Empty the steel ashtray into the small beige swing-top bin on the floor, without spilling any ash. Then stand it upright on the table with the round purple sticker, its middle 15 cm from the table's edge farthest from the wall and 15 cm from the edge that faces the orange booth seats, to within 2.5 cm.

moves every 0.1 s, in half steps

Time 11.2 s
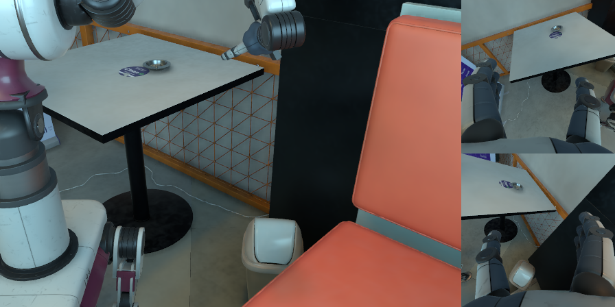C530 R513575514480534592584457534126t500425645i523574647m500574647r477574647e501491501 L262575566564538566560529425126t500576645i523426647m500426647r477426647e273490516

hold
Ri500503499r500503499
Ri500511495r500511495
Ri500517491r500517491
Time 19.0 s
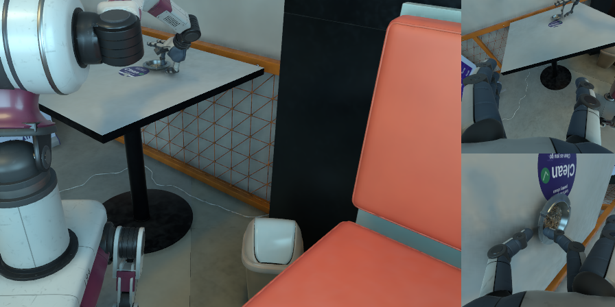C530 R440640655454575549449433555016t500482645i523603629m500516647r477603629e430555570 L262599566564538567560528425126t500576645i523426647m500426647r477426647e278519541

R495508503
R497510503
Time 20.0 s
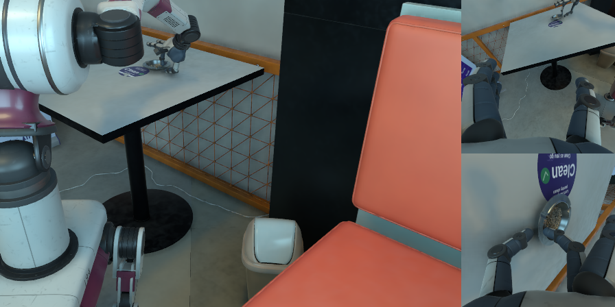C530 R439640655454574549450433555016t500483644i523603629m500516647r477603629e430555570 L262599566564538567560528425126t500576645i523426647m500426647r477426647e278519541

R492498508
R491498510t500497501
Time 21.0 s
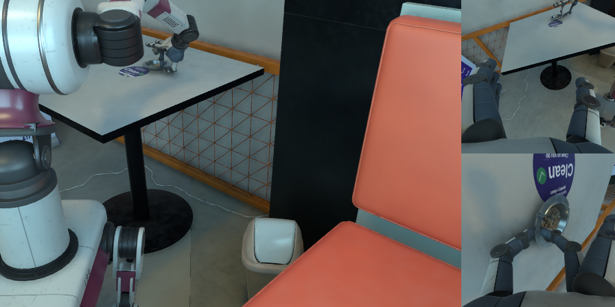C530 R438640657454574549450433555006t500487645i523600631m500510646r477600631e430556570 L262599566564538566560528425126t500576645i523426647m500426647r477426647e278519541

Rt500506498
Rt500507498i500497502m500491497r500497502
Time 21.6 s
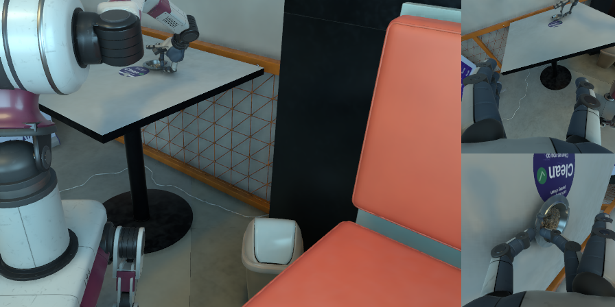C530 R438640657454574549450433554005t500487645i523592638m500510646r477592638e430556570 L262599566564538566560528425126t500576645i523426647m500426647r477426647e278519541

R500488500512502509500t500510496i500497502m500485494r500497502
R502482499515500514500i500494504r500494504
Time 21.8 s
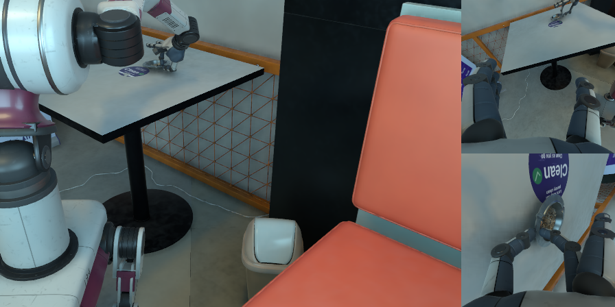C530 R438639657451569553453428551003t500489644i523591639m500509646r477591639e430555570 L262599566564538566560528425126t500576645i523426647m500426647r477426647e278519541

R505478497516498517500i500497502r500497502
R505470495520500520500
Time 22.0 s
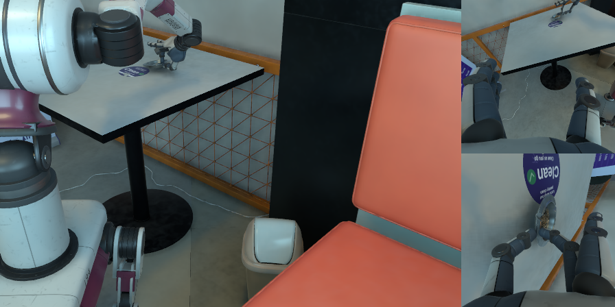C530 R438636657447562557458422546000t500490644i523586642m500508646r477586642e433553570 L262599566564538566560528425126t500576645i523426647m500426647r477426647e278519541

R506464493520500520500t500508497i500503498m500485493r500503498
R508458492516500517500
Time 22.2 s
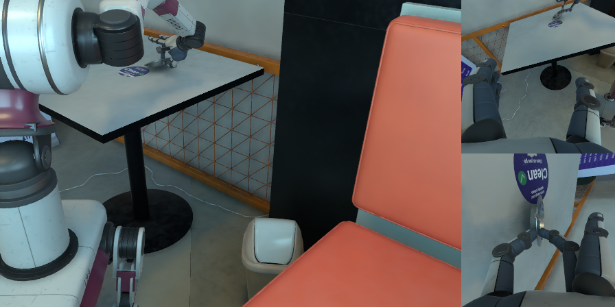C530 R439633656444556561462417541000t500491643i523586642m500507646r477586642e435551569 L262599566564538567560528425126t500576645i523426647m500426647r477426647e278519541

R509454490513500514500
R509458490510500511500
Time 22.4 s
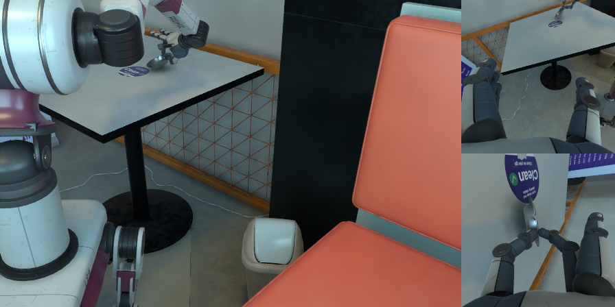C530 R440628655441550564467413537000t500492643i523586642m500507646r477586642e437548569 L262599566564538566560528425126t500576645i523426647m500426647r477426647e278519541

R508464492506498508500
R505480495m500485493
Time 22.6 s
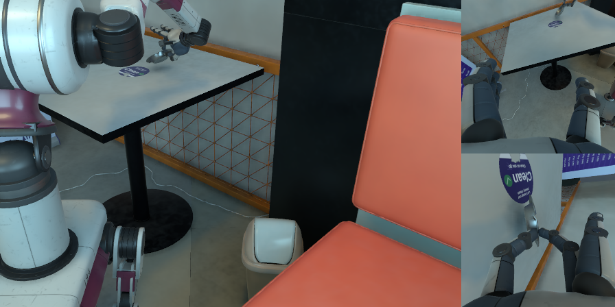C530 R441623654440546565469411534000t500492643i523586642m500507646r477586642e438545568 L262599566564538567560528425126t500576645i523426647m500426647r477426647e278519541

hold
hold
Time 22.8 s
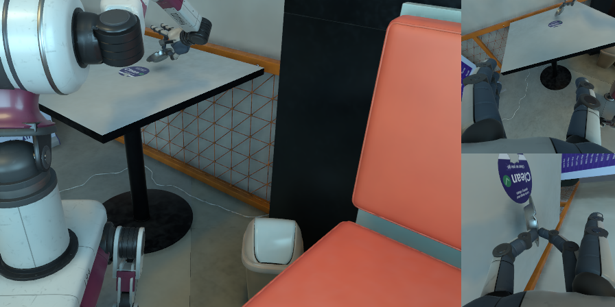C530 R441623654439546565469411534000t500492643i523586642m500507646r477586642e438545568 L262599566564538566560528425126t500576645i523426647m500426647r477426647e278519541

hold
hold
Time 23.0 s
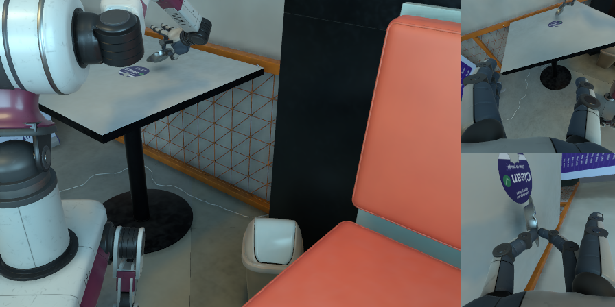C530 R441623654439546565469411534000t500492643i523586642m500507646r477586642e438545568 L262599566564538566560528425126t500576645i523426647m500426647r477426647e278519541

hold
R522490479502502500500t500508497m500482490
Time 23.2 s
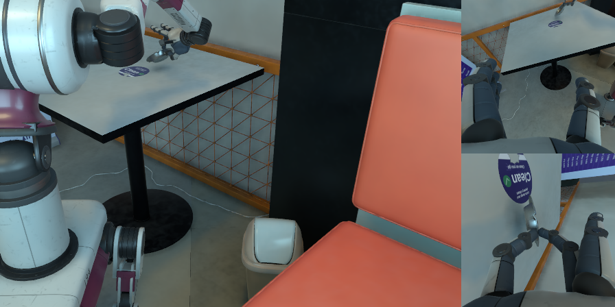C530 R441623653439546565469411534000t500492643i523586642m500507646r477586642e438545568 L262599566564538566560528425126t500576645i523426647m500426647r477426647e278519541

R544478458502504500500t500511495m500477486
R560470443501506502500m500476486
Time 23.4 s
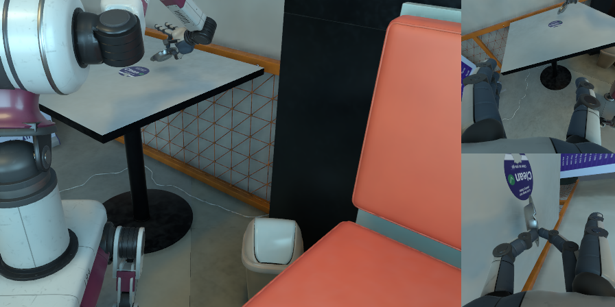C530 R447620648441545567470411534000t500492643i523586642m500507646r477586642e440541567 L262599566564538567560528425126t500576645i523426647m500426647r477426647e278519541

R566470434t500512495
R572472428500504502500
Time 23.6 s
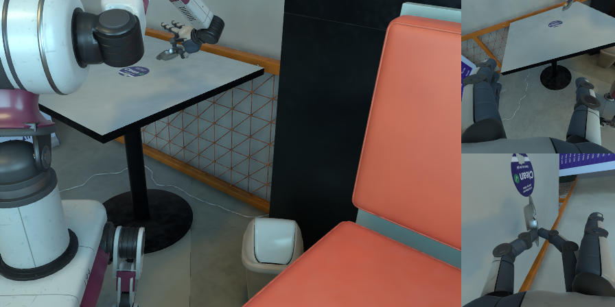C530 R454617640441545568471411534000t500492643i523586642m500507646r477586642e443537565 L262599566564538566560528425126t500576645i523426647m500426647r477426647e278519541

R577474425501504502500m500476486
R578478423501504502500
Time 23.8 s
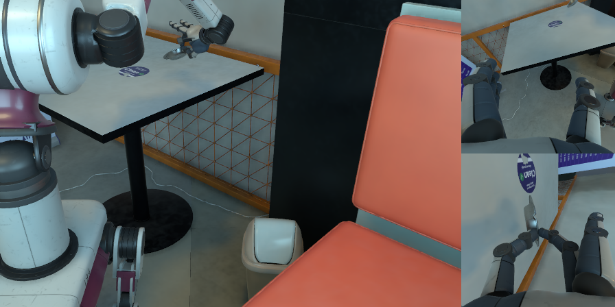C530 R460614634442544569473410534000t500493643i523586642m500507646r477586642e447532563 L262599566564538566560528425126t500576645i523426647m500426647r477426647e278519541

R576484422
R576490422500502502500
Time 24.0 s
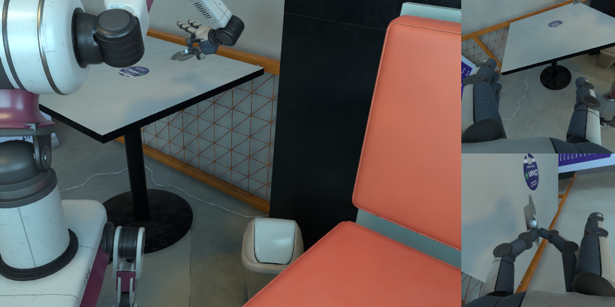C530 R470612624443543570474410534000t500493643i523586642m500507646r477586642e452530562 L262599566564538566560528425126t500576645i523426647m500426647r477426647e278519541

R576496420
R577504418501502502500
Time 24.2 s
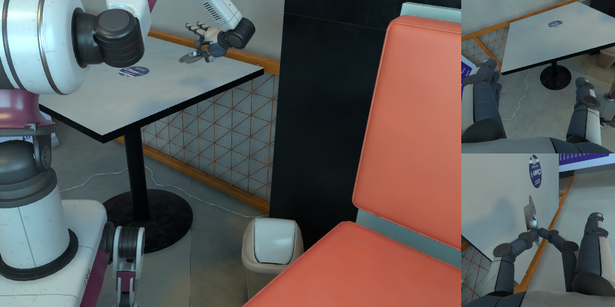C530 R478612615443543570475410534000t500493643i523586642m500507646r477586642e457529560 L262599566564538566560528425126t500576645i523426647m500426647r477426647e278519541

R574508420
R572516419
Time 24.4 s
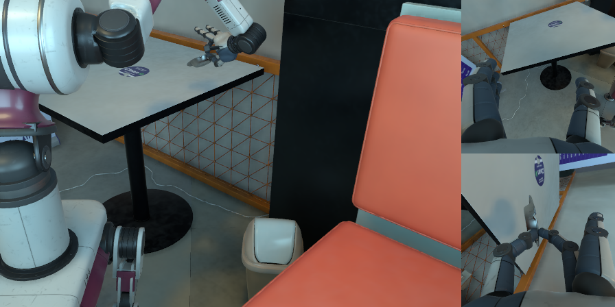C530 R486613606444542571475409534000t500493643i523586642m500507646r477586642e464529558 L262599566564538566560528425126t500576645i523426647m500426647r477426647e278519541

R570522419t500511495m500475485
R568532420
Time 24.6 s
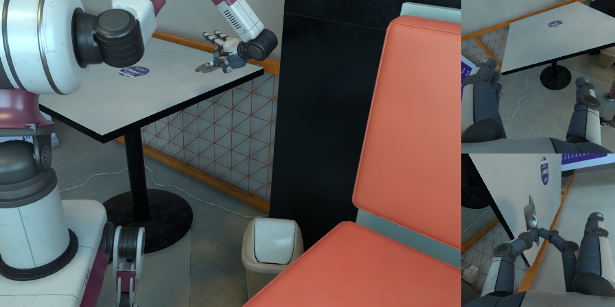C530 R493616597444542571475409534000t500493643i523586642m500507646r477586642e471532556 L262599566564538566560528425126t500576645i523426647m500426647r477426647e278519541

R567538422
R565544424500502500500e572536475
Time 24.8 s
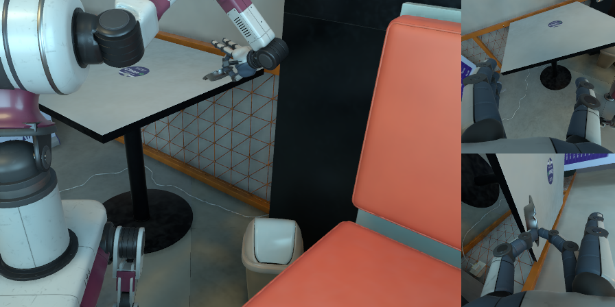C530 R500620589444542571475409534000t500493643i523586642m500507646r477586642e478536555 L262599566564538566560528425126t500576645i523426647m500426647r477426647e278519541

R561550425e580532463
R558558428
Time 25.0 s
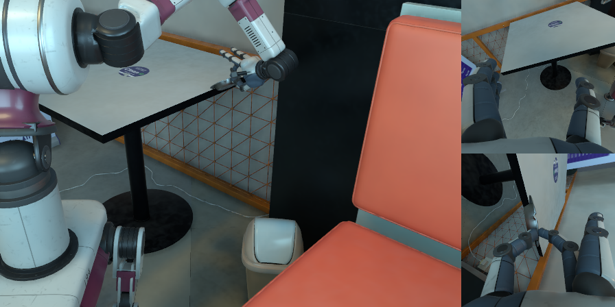C530 R506626581444542572476409534000t500493643i523586642m500507646r477586642e487539551 L262599566564538566560528425126t500576645i523426647m500426647r477426647e278519541

R555564431499500498500
R552570433497502497500
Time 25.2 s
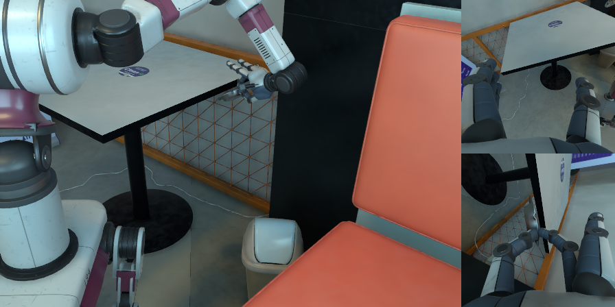C530 R511631575444542571475409534000t500493643i523586642m500507646r477586642e494546547 L262599566564538566560528425126t500576645i523426647m500426647r477426647e278519541

R549572436497504497500
R547576438499504498500
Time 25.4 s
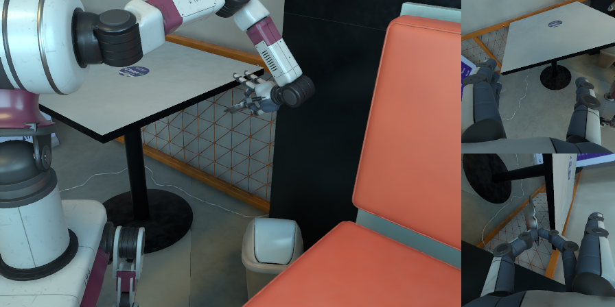C530 R516639568446544572475410535000t500493643i523586642m500507646r477586642e500553544 L262599566564538566560528425126t500576645i523426647m500426647r477426647e278519541

R544580441499504496500
R543584445497506495500
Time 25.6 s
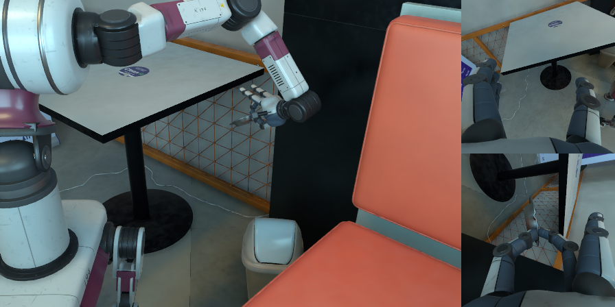C530 R521648562447544572474410536000t500493643i523586642m500507646r477586642e505561539 L262599566564538566560528425126t500576645i523426647m500426647r477426647e278519541

R540586448497508495500
R537588452497510495500m500474484
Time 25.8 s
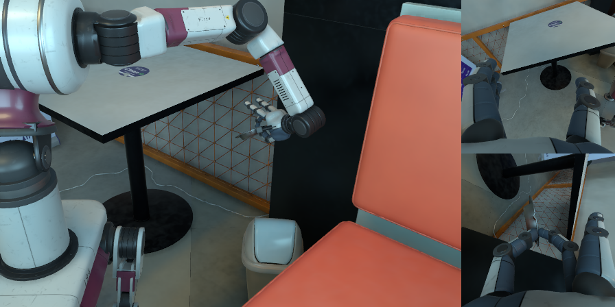C530 R526659555450546574474411538000t500493643i523586642m500507646r477586642e509568534 L262599566564538566560528425126t500576645i523426647m500426647r477426647e278519541

R535592453497510495500
R532594455496512493500
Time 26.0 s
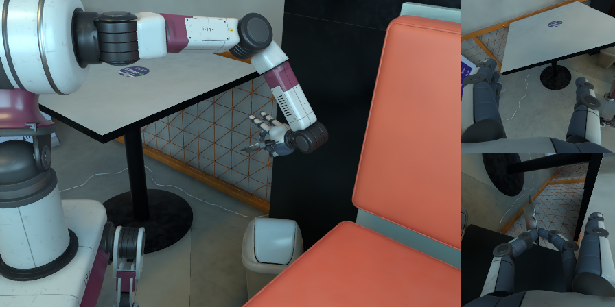C530 R529667551453547575474412539000t500493643i523586642m500507646r477586642e512577528 L262599566564538566560528425126t500576645i523426647m500426647r477426647e278519541

R532594457496514493500
R530596462496516491500
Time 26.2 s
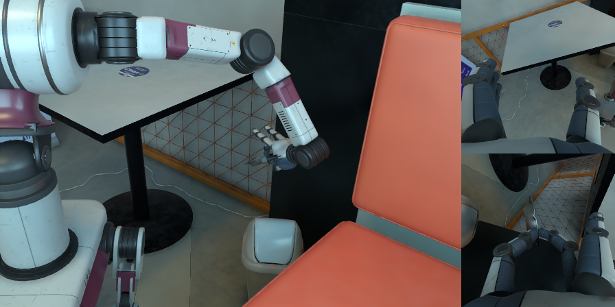C530 R533680546459549577474413541000t500493643i523586642m500507646r477586642e514585522 L262599566564538566560528425126t500576645i523426647m500426647r477426647e278519541

R530598464496518491500
R527600466494520490500
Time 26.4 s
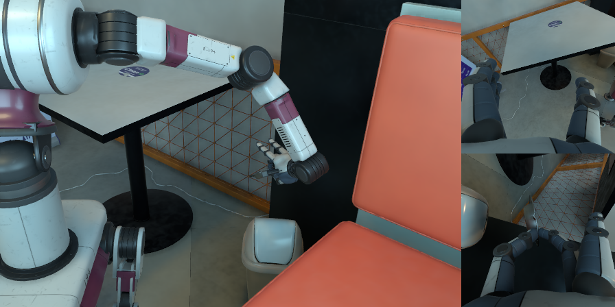C530 R536687543464550578474414543000t500493643i523586642m500507646r477586642e513595517 L262599566564538566560528425126t500576645i523426647m500426647r477426647e278519541

R525600467494522490500
R522594472494524492500t500510496
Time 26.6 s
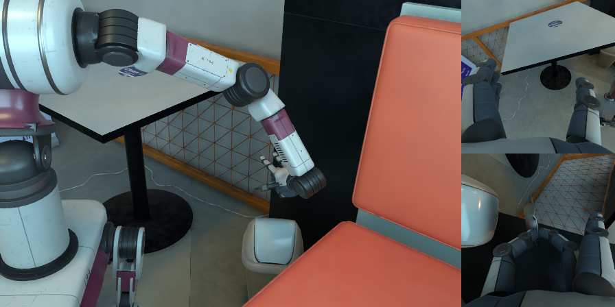C530 R539701539473553580475416548000t500493643i523587642m500507646r477587642e511604513 L262599566564538566560528425126t500576645i523426647m500426647r477426647e278519541

R518584478494524492500
R515566483496520493500
